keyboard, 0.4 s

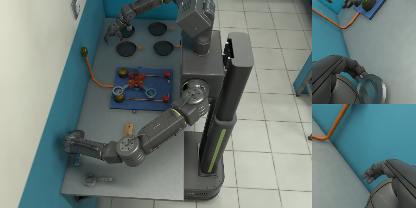R -242 1162 1308, 0 100 0, -98 0 -20, 68, tips 13 -1 105, 20 80 105, 5 80 105, -8 34 55, -18 33 50. L -366 1252 687, -16 99 0, -3 0 -100, 50, tips 12 -7 105, 21 -70 105, 5 -70 105, -8 -33 52, -17 -33 46. Base. Camera 1279, 0 81 59, 100 0 0

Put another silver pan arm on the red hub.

R> x1 L> d27 r30 w73 q12 x15 ring 0 0 -1 little -1 0 -2
